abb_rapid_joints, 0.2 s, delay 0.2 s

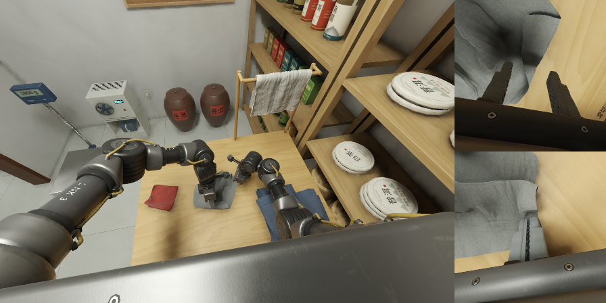R joints 16 -3 -1 69 -46 -70 -16, 513 -111 817, 15 30 -94, 89 -45 0, 2. L joints 63 -1 -109 68 -66 -3 71, 397 19 858, -26 -4 -96, -96 -2 26, 48. Torso joints 937. Base. Head -9 54. Camera 122 -11 1622, 58 -9 -81, -15 -99 0
T_ROB_R: MoveAbsJ [15.7,-3.2,-0.8,69.3,-45.8,-69.9,-16.4], vmax, fine, tool0;
T_ROB_R: g_MoveTo 1.9;
T_ROB_L: MoveAbsJ [63.3,-0.8,-109.0,67.8,-66.1,-2.9,70.9], vmax, fine, tool0;
T_ROB_L: g_MoveTo 48.4;
Set_torso [936.5];
Set_base [0.0,0.0,0.0];
Set_head [-8.5,54.4];

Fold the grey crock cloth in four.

T_ROB_R: MoveAbsJ [14.9,-3.2,1.0,69.7,-47.4,-67.6,-17.0], vmax, fine, tool0;
T_ROB_R: g_MoveTo 3.7;
T_ROB_L: MoveAbsJ [61.7,-5.4,-110.8,56.9,-67.1,2.3,67.3], vmax, fine, tool0;
Set_head [-8.6,54.3];
